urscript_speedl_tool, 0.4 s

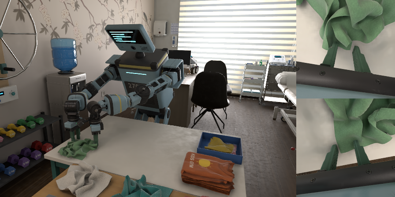R -428 607 1169, 3 100 -2, -36 -1 -93, 36. L -293 597 1115, -1 100 0, -32 0 95, 34. Base. Camera 1420, 0 28 96, 100 -2 0

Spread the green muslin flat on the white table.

speedl(in_tool([0.000, 0.001, 0.001, 0.00, -0.01, 0.00]), a=5) # right
rq_move(195) # right
speedl(in_tool([0.009, 0.003, 0.027, 0.00, 0.00, 0.00]), a=5) # left
rq_move(176) # left
set_base([0.000, 0.000, 0.000])
